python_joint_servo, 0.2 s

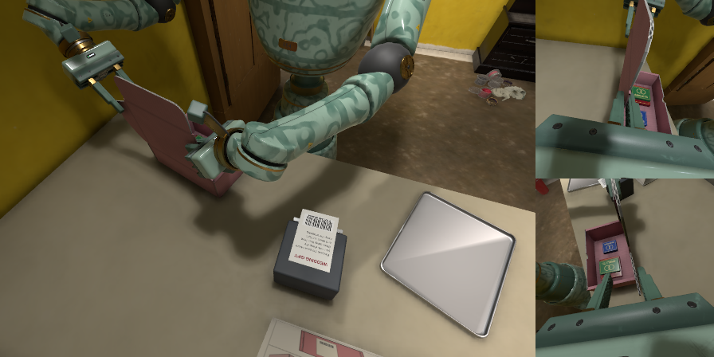R joints 45 24 -15 74 114 -120 -29, 546 -197 185, 2 69 -72, 100 -4 0, 44. L joints 52 12 -33 56 119 -93 -51, 566 28 174, -4 -88 -48, -100 5 0, 5. Torso joints 371. Base. Camera 775 358 546, -48 -35 -81, -55 84 -3
right.servo_j([0.789, 0.418, -0.265, 1.288, 1.996, -2.097, -0.513])
right.gripper.move(0.044)
left.servo_j([0.916, 0.209, -0.579, 0.977, 2.069, -1.619, -0.890])
left.gripper.move(0.005)
torso.move(0.371)
base.move(0.000, 0.000, 0.000)

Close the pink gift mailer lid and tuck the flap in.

left.servo_j([0.912, 0.212, -0.577, 0.985, 2.074, -1.620, -0.887])
left.gripper.move(0.000)
